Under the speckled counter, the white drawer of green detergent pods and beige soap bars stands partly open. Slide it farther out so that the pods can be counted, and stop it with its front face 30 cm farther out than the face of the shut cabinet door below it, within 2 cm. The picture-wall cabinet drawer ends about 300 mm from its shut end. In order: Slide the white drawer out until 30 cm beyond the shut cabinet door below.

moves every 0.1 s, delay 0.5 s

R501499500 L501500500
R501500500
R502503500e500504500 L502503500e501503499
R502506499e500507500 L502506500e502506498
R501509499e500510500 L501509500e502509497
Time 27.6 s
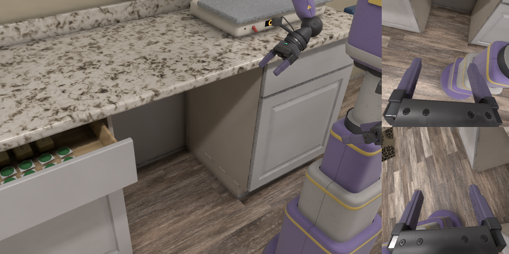C536 R560627496428557459459513590068e578553542 L594623412448558562578503563068e665594413

R501512500e500513500 L501512499e502512497
R502515500e499516500 L502516499e502515497
R502518500e499519499 L502519500e502518498
R501521500e500521500 L501521500e501519498
R501524500e502523500 L501524500e500519498
R501524500e502523500 L501524500e500519498
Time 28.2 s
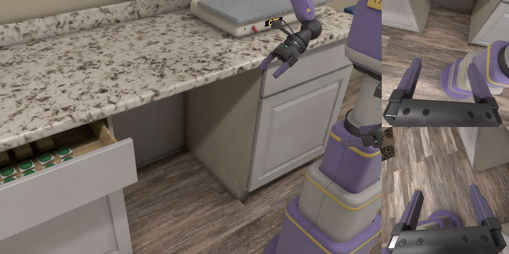C536 R560630496429557459459513590068e579558542 L594627412448558562578503563068e666597412

R502521500e501522500 L502521500e501519498
R502519500e499520500 L502519499e501519498
R502519500e498519499 L501519499e501519498
R501519500e499520499 L501519500e500519498
R501519500e500520500 L501520500e501519499
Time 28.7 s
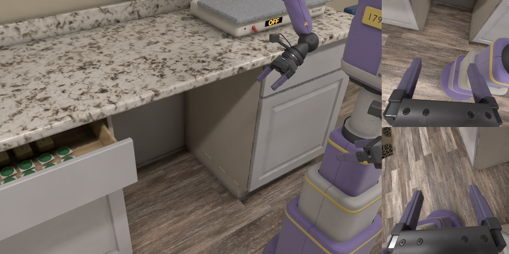C536 R560642496428557459459513590068e579570542 L594639412448558562578502563068e667608411

R501519500e499519500 L501519500e501519499
R501519500e499520499 L502519500e501519499
R501519499e498520499 L502519500e501519499
R502518500e498519499 L501519500e501519498
R502519500e499520500 L501520500e500519498
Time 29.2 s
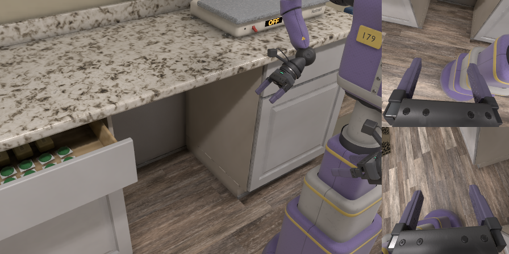C536 R560654496428557459459513590068e579581541 L594650412448558562578503563068e667618410

R501520500e500520499 L501520500e500519499
R501519500e499519499 L501519500e500519499
R501519500e499519499 L501519500e501519498
R501519500e498519499 L502519500e501519498
R501519500e498519499 L502519500e501519498
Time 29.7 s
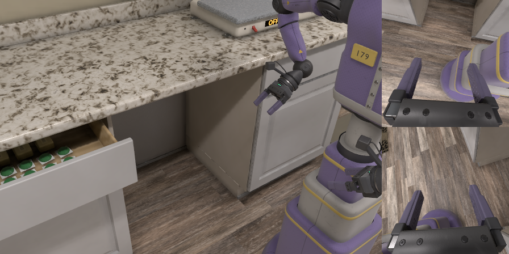C536 R560664496429557459459513590068e578592541 L594661412448558562578503563068e668629409

R501518500e498519499 L501519500e500519498
R501519500e498519499 L501519500e500519498
R501521500e499521499 L501521499e500519499
R502520500e500520499 L501521499e500519499
R502519500e499519499 L501519500e500519498
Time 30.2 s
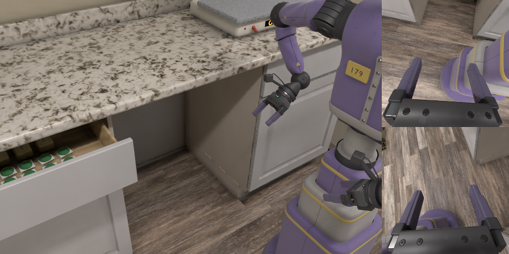C536 R560677496428557459459513590068e578603541 L594673412448558562578503563068e668639408

R501518500e498519499 L501518500e501519498
R501520500e498520499 L501520500e500519498
R501519500e498520499 L501520500e500519498
R501520500e498520499 L501520500e500519498
R501519500e498519499 L501519500e500519498
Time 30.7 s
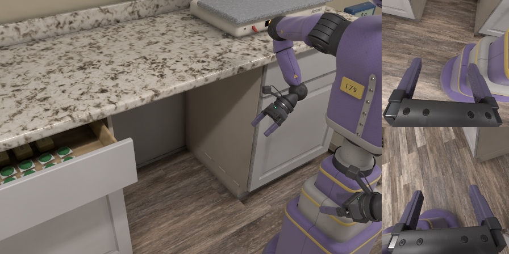C536 R560687496429557459459513590068e577614540 L594683412448558562578503563068e668650407

R501519499e498519499 L501519500e500519498
R501519500e498519499 L501520500e500519498
R500520500e499520499 L501521500e500519498
R501520500e498520499 L501520500e500519498
R501520500e497520498 L501519500e500519498
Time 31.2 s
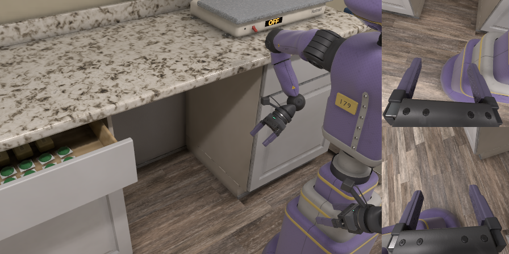C536 R560698496429557459459513590068e576625539 L594695412448558562578503563068e669660406

R501519500e497520498 L501519500e500518497
R501520500e499520499 L501520500e500518497
R501519500e499520499 L501520500e500518498
R501519500e498519499 L501519500e500518497
R501519500e497519498 L501518500e500518497
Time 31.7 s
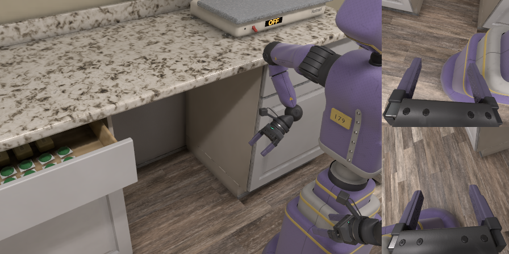C536 R560709496429557459459513590068e575636539 L594706412448558562578503563068e669670406

R501517500e496518498 L501517500e501518496
R501514499e494516498 L501515499e501517495
R501511499e495513499 L501511499e501513496
R500508500e498509499 L500507500e500508497
R500505500 L501505500e500504497
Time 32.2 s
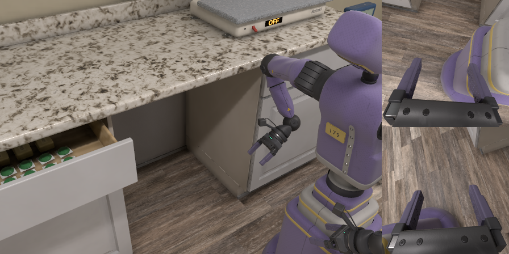C536 R560720496429557459459513590068e574647538 L594717412448558562578502563068e669680404

Le500501497
R501500500
hold
hold
R499499499500500500460
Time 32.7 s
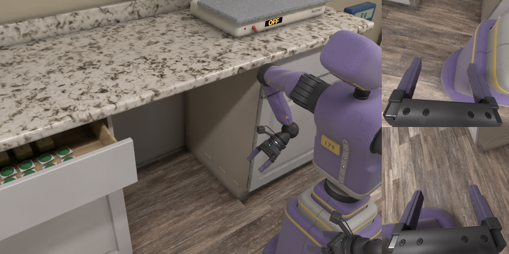C536 R560726496428557459459513590068e572653537 L594723412448558562578503563068e670686402

R489492496500500500460
R478483492499500500460
R468476489499500500460 L500500500
R463472487499500499460
R461469487498500499463
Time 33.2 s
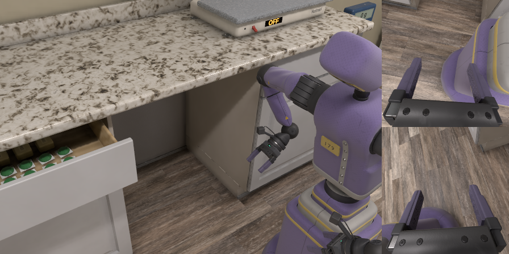C536 R560726496428557459459513590068e572653537 L594723412448558562578503563068e670686402

R461468487
R461468487499500500500
R462468487498500500500
R462467487
R461467487499500500500e497456467
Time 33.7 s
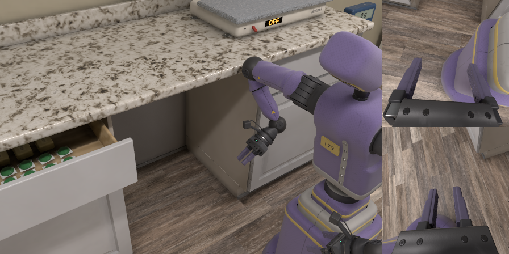C536 R540712489430557458459517590001e552639528 L594723412448558562578503563068e670686402

R461467487498500500500e506459476
R461467487e517466493
R462467488499500500500e523475507
R462467487498499500500e522484514
R461467487498499500500e515492512
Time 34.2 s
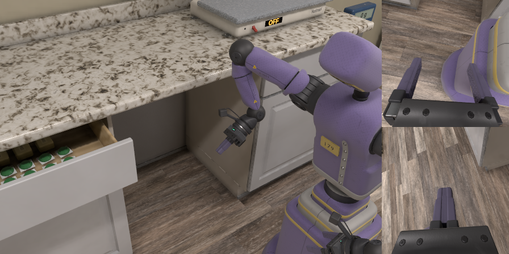C536 R520696483431557456459519589000e543615509 L594723412448558562578503563068e670686402

R461467487e508496506
R461467487498500500500e502501504
R461468486498500499500
R460469486
R460470486499499500500
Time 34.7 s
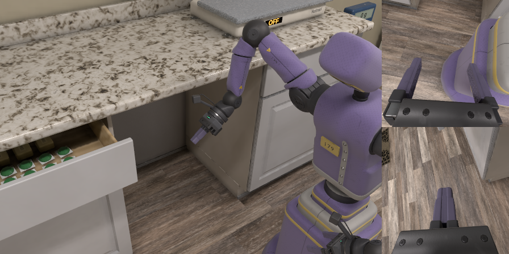C536 R499679475432557454458522588000e553602511 L594723412448558562578503563068e670686402

R460471487498500500500
R458472488498500500500
R457475487498500500500
R458480487
R465493487499500501500
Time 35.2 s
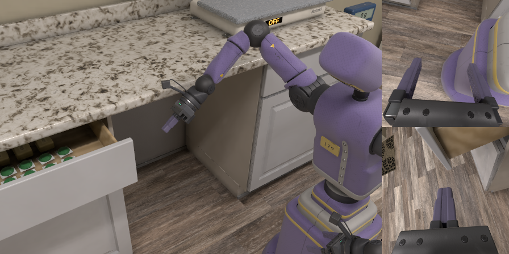C536 R476662467433557452458525587000e551607514 L594723412448558562578503563068e670686402

R475506490499500501500
R487508496
hold
hold
hold
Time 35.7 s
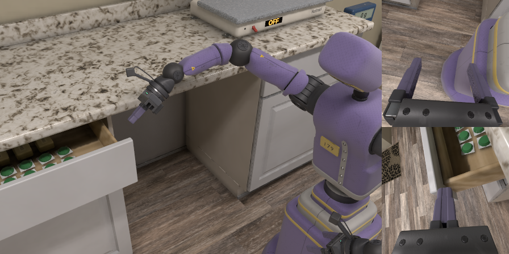C536 R454650459434556450458528587000e538619503 L594723412448558562578503563068e671686402

R502500500500500500500
R502500500
R500507499
R495520496
R495527491
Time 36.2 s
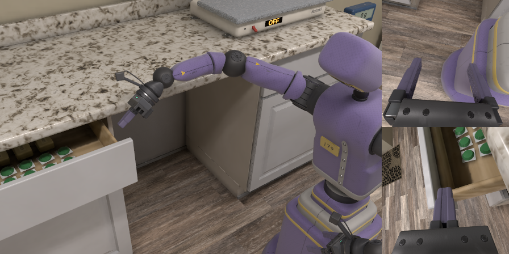C536 R450652458434556450458528586000e536622499 L594723412448558562578503563068e671686402

R498527488500501500500
R504518486500500500500
R509508485500499500500
R514501482500497500500
R518500476500495499500
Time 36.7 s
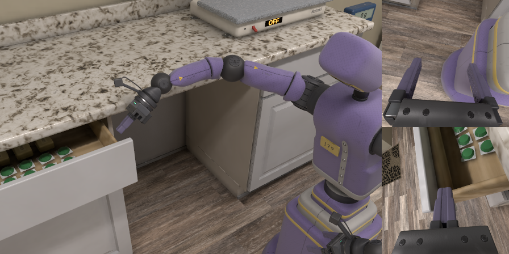C536 R448660456434556450458528586000e534627495 L594723412448558562578503563068e671686402

R522500469500495499500
R525500465500495500500
R526500464500494500500
R525500465500494499500
R522500468500495499500
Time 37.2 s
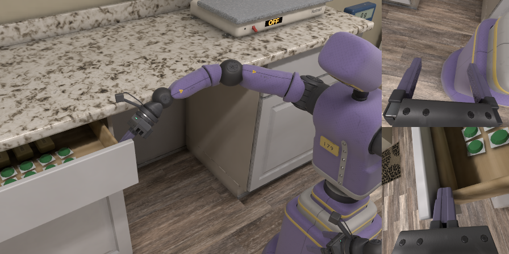C536 R452665448436556448456529585000e533626494 L594723412448558562578503563068e671686402

R520500473500495500500
R516500479500494500500
R512500485501494499500
R508500491500495499500
R505500495
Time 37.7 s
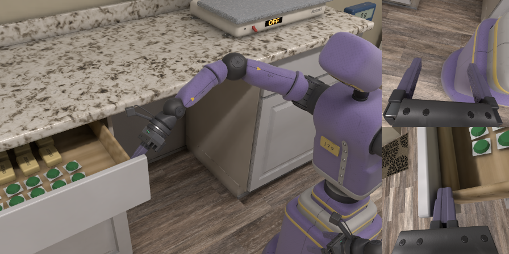C536 R464665428441556441447529580000e535619488 L594723412448558562578503563068e671686402

hold
hold
R501491509
R500481519501500500540
R502466524500500500540
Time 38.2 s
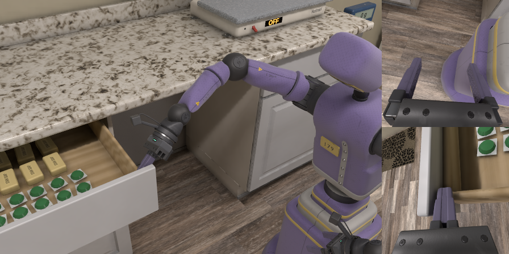C536 R468665423446556437442529576000e534619486 L594723412448558562578503563068e671686402

R504457523500500500540
R505458518500500500540
R506465512500500500540
R504479506500500500535
R502492502
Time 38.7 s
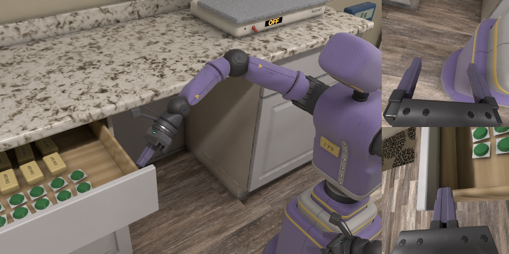C536 R467657429446556437442529576005e537615492 L594723412448558562578503563068e671686402

hold
hold
hold
hold
R503499500
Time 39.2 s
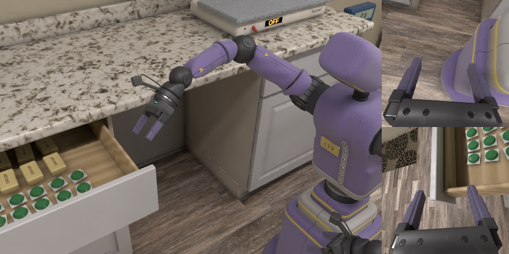C536 R469643435446556437442529576068e541610497 L594723412448558562578503563068e671686402

R504498500
hold
hold
hold
hold
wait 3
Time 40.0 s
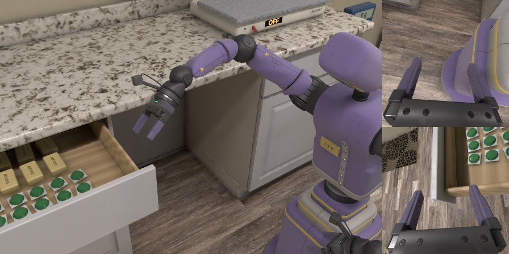C536 R469642435446556437442529576068e541609497 L594723412448558562578503563068e671686402

hold
hold
hold
hold
hold
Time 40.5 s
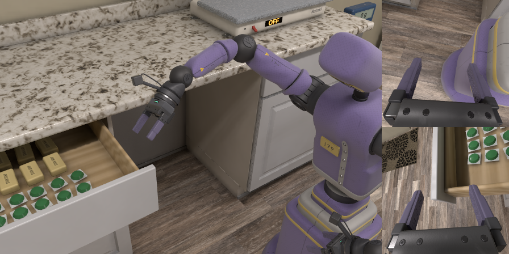C536 R469642435446556437442529576068e541609497 L594723412448558562578503563068e671686402

hold
hold
hold
hold
hold
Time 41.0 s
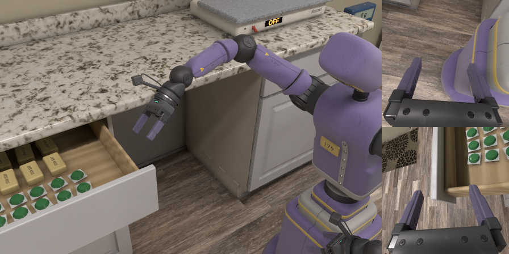C536 R469642435446556437442529576068e541609497 L594723412448558562578503563068e671686402

done
